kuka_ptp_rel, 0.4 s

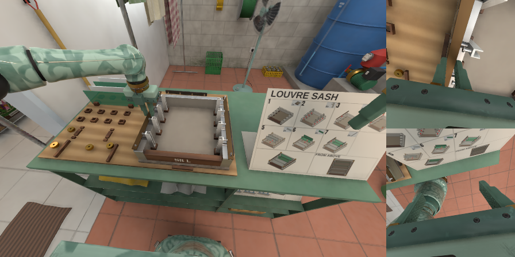R joints 157 73 -118 117 164 -134 93, 402 -363 1058, -1 -1 -100, -1 -100 1, 110. L joints 114 39 -109 87 127 -94 75, 580 231 872, 0 0 -100, 0 -100 0, 17. Torso joints 217. Base. Head 5 50. Camera 198 7 1246, 64 6 -77, 9 -100 0

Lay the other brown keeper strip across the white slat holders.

L: PTP_REL {A1 -1.14, A2 -0.04, A3 -0.05, A4 -0.04, A5 -1.28, A6 1.09, A7 -0.28}
L: GRIP(0.3)
